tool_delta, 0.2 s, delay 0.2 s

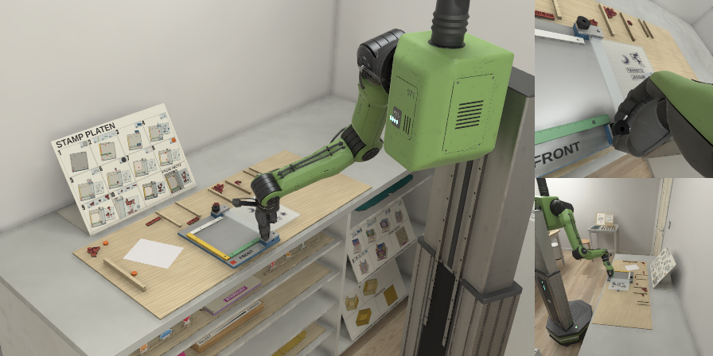R 8 1015 1487, 7 100 -6, 0 6 100, 18, tips 14 31 124, 24 63 125, 6 65 126, -10 41 57. Base. Camera 1067, 1 49 87, 100 -2 0

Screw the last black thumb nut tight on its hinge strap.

R497500500492516558485t504516495i498492498m500490496r500500500 B500500500
